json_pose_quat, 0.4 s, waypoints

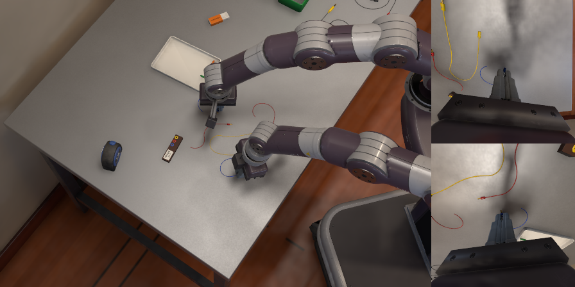R 530 -392 26, -4 -17 -99, 97 -25 0, 4. L 517 -186 26, 20 -4 -98, -3 100 -5, 4. Camera 726 368 1590, -9 -38 -92, -97 24 0
{"right": {"position": [0.530, -0.392, 0.026], "rotation": [0.052, 0.789, 0.609, -0.068], "gripper": 0.004}, "left": {"position": [0.517, -0.186, 0.026], "rotation": [0.101, -0.019, 0.994, -0.024], "gripper": 0.004}}

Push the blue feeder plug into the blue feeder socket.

{"right": {"position": [0.508, -0.366, 0.097], "rotation": [-0.059, 0.892, 0.447, 0.036], "gripper": 0.000}, "left": {"position": [0.516, -0.186, 0.079], "rotation": [0.028, 0.041, 0.988, -0.145], "gripper": 0.000}}
